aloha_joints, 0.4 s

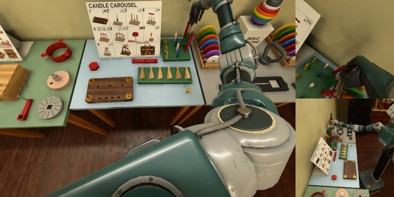R joints 50 51 -16 59 44 -71 4, 641 -545 1007, 0 0 -100, 94 -33 -1, 0, tips 16 40 124, 21 54 125, 4 56 126, -13 49 122, -27 51 110. Torso joints 748. Base. Camera 109 -30 1447, 38 -16 -91, -40 -92 0
[0.875, 0.889, -0.287, 1.026, 0.770, -1.233, 0.073, 0.00, 0.016, 0.040, 0.124, 0.021, 0.054, 0.125, 0.004, 0.056, 0.126, -0.013, 0.049, 0.122, -0.027, 0.051, 0.110, 0.748, 0.000, 0.000, 0.000]

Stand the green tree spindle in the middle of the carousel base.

[0.909, 0.894, -0.290, 1.040, 0.766, -1.273, 0.078, 0.00, 0.015, 0.046, 0.122, 0.020, 0.051, 0.124, 0.005, 0.051, 0.123, -0.013, 0.050, 0.122, -0.027, 0.051, 0.110, 0.749, 0.000, 0.000, 0.000]
